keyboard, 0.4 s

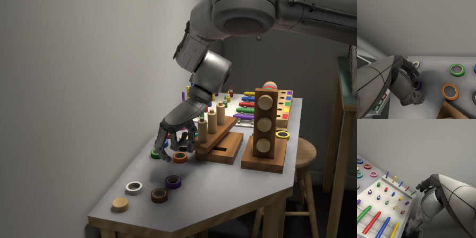R 207 313 1341, 0 100 0, -95 0 32, 104, tips 9 -10 133, 25 112 135, 7 113 135, -11 113 131. L -28 492 860, 0 100 0, 86 0 51, 52, tips 13 -16 134, 26 -85 135, 7 -85 135, -11 -43 71. Base. Camera 558, -2 42 91, 100 5 0

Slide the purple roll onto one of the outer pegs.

L> a8 f16 s23 e27
